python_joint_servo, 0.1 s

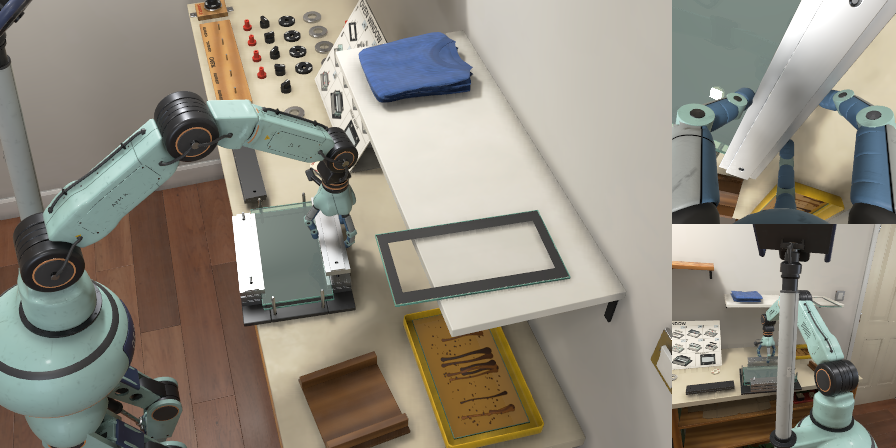R joints -10 43 76 -1 56 15, 566 107 91, -6 0 -100, 100 -7 -6, 71, tips 0 -41 149, 36 26 148, -36 25 148. Torso joints 284. Base. Camera 318 -1151 1491, 14 67 -73, 97 -23 -3
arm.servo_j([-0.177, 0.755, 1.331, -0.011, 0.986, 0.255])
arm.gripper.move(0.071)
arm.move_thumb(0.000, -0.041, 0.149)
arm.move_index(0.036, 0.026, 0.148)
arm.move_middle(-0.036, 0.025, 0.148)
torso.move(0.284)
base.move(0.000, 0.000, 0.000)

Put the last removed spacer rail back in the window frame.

arm.servo_j([-0.175, 0.763, 1.322, -0.011, 0.986, 0.252])
arm.gripper.move(0.056)
arm.move_thumb(0.000, -0.022, 0.145)
arm.move_index(0.033, 0.016, 0.147)
arm.move_middle(-0.031, 0.014, 0.147)
